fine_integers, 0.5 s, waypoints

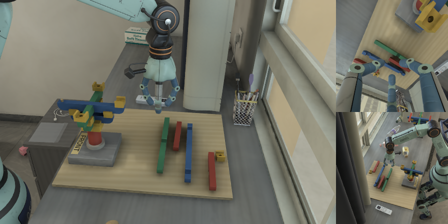R 450 30 1011, -1 1 -100, 31 95 0, 39, tips 0 -28 147, 24 14 147, -24 14 147. Base. Camera 253 -696 1466, 25 80 -54, 96 -28 3
44965,3007,101114,-4852,-30944,-71,3898,0,-2767,14684,2363,1388,14674,-2375,1364,14688,0,0,0

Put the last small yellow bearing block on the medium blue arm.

60412,-2074,90036,-3926,-31141,-97,3892,0,-2799,14677,2349,1390,14678,-2362,1369,14693,0,0,0
